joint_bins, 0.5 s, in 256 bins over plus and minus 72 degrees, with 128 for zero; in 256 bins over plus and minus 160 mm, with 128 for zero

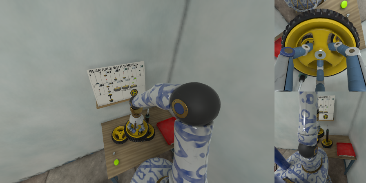R joints -5 16 23 122 -9 44 -18, 392 156 952, -1 -1 -100, 62 79 -1, 38, tips 0 -26 146, 24 14 146, -24 13 146. Torso joints 537. Base. Camera 26 151 1572, 78 0 -63, 0 -100 0

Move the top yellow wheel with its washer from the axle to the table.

119 141 123 136 118 109 142 41 128 128 128 128 128 128 128 128 128 128 128 128 128
